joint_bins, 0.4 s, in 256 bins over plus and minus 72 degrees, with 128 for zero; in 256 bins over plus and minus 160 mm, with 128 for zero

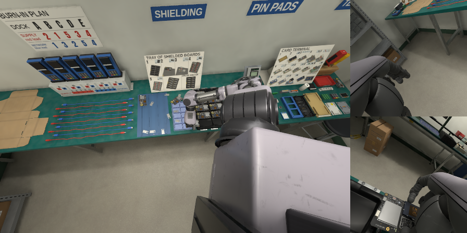R joints -36 48 102 82 -73 -107, 135 -407 38, -6 -1 -100, -22 98 1, 25, tips 15 20 108, 24 76 110, 5 44 65, -12 42 57, -28 40 52. L joints -43 43 134 9 -52 37, 299 359 194, 0 0 -100, -100 0 0, 96, tips 15 12 123, 26 -105 124, 5 -106 125, -16 -106 122, -40 -102 103. Torso joints 614. Base. Head -76 66. Camera 174 -58 900, 10 -40 -91, -97 -24 0

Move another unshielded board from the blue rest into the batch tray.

108 138 122 143 144 110 29 128 128 128 128 128 128 128 128 128 128 128 128 128 128 128 128 128 128 128 128 128 255 128 128 128 128 128 128 128 128 128 128 128 128 128 128 128 128 128 128 128 128 128
